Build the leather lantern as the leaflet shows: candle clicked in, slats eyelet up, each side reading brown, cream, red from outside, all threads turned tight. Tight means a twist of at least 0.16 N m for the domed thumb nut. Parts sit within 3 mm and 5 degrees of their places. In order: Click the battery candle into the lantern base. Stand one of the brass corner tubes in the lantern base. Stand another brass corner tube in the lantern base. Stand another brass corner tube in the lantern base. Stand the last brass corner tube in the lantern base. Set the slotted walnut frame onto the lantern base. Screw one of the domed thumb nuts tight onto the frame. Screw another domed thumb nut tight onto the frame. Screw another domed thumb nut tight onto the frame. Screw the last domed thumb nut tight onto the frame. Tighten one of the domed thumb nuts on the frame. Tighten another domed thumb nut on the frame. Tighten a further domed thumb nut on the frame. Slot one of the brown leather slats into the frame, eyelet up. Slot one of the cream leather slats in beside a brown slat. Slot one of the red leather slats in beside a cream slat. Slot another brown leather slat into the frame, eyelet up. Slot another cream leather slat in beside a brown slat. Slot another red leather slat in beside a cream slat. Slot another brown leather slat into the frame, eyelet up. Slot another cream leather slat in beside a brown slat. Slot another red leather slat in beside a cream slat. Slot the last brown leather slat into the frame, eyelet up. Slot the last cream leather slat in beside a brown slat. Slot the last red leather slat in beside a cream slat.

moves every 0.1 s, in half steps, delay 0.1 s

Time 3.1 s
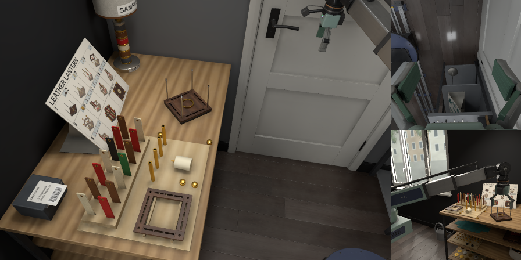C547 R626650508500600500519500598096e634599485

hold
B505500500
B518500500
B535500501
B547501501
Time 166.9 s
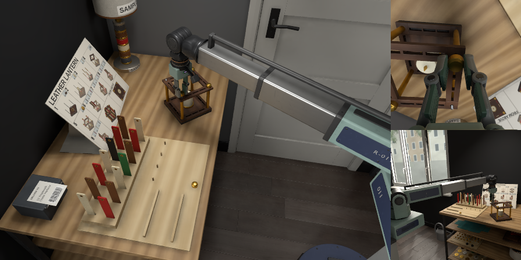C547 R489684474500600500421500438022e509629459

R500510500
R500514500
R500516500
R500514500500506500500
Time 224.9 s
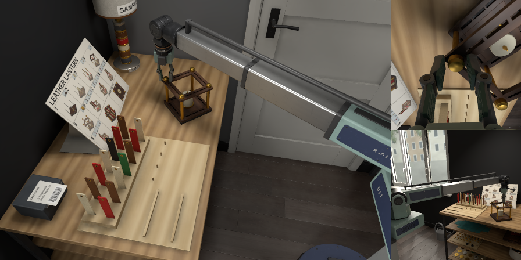C547 R472687502500600500600500508031e491631486

R500500500499350498500
R500500500499350498500
R500500500500350500500
R500500500500348500500
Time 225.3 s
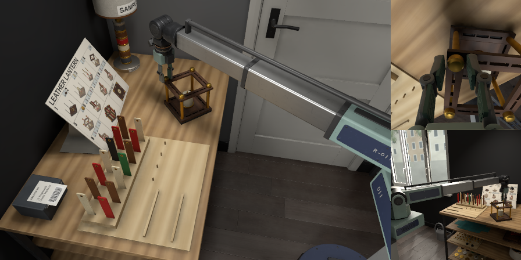C547 R472687502500600500569500572031e491631486

R500500500500348500500
R500500500500348500500
R500500500500350500500
R500500500500350500500
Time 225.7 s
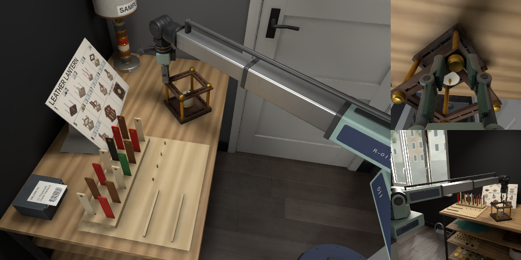C547 R472687502500600500493500600031e491631486

R500500500500350500500
R500500500500348500500
R500500500498348501500
R500500500498350501500
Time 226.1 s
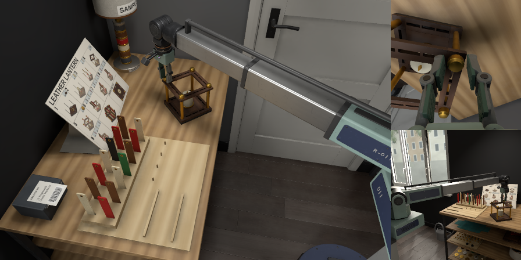C547 R472687502500600500415500553031e491631486

R500500500500350500500
R500500500500350500500
R500500500500356500500
R500500500500394500500
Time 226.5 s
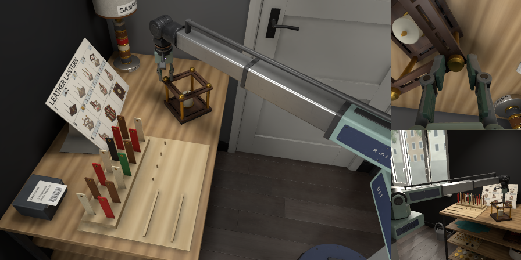C547 R472687502500600500401500484031e491631486

hold
hold
R500500500500494500481
hold
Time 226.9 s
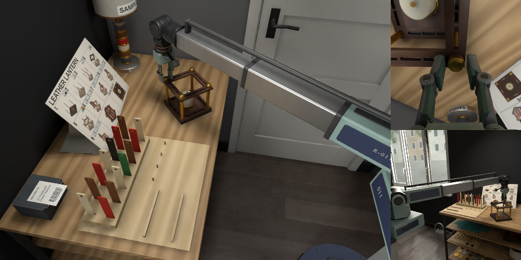C547 R472687502500600500419500442031e491631486

hold
hold
hold
hold
